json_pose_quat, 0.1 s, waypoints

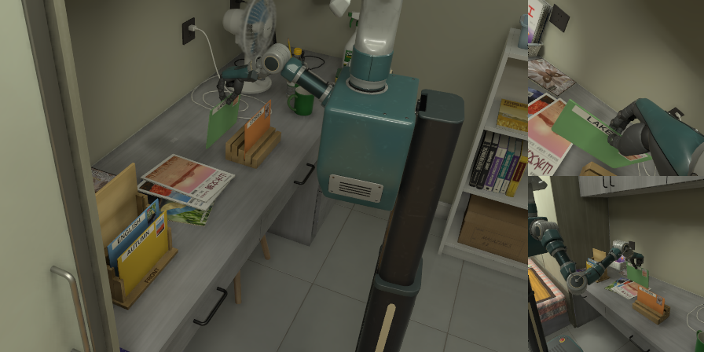R 493 -461 1014, 24 -3 -97, 96 -14 24, 0, tips 15 39 124, 24 54 126, 6 54 124, -10 42 57, -22 41 52. Base. Camera -4 965 1808, 20 -79 -58, -96 -28 6
{"arm": {"position": [0.493, -0.461, 1.014], "rotation": [0.090, 0.750, 0.650, 0.080], "gripper": 0.000, "thumb": [0.015, 0.039, 0.124], "index": [0.024, 0.054, 0.126], "middle": [0.006, 0.054, 0.124], "ring": [-0.010, 0.042, 0.057], "little": [-0.022, 0.041, 0.052]}, "base": [0.000, 0.000, 0.000]}

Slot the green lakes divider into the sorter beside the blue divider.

{"arm": {"position": [0.503, -0.318, 1.035], "rotation": [0.078, 0.751, 0.652, 0.073], "thumb": [0.016, 0.049, 0.122], "index": [0.023, 0.050, 0.125], "middle": [0.006, 0.051, 0.123], "ring": [-0.010, 0.042, 0.056], "little": [-0.021, 0.041, 0.052]}, "base": [0.000, 0.000, -0.001]}
